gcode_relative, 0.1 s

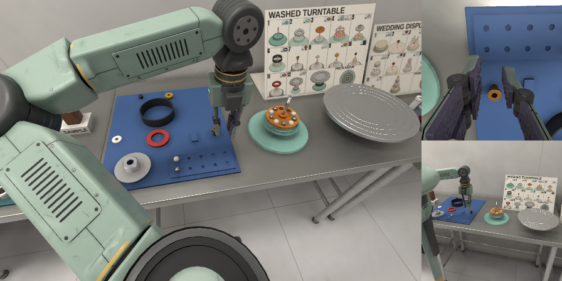R 566 -108 121, 0 2 -100, 1 100 2, 23. Base. Head -10 50. Camera 232 -13 485, 63 -11 -77, -17 -99 0

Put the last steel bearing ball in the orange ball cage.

G91 G1 X-5.1 Y21.6 Z-7.0
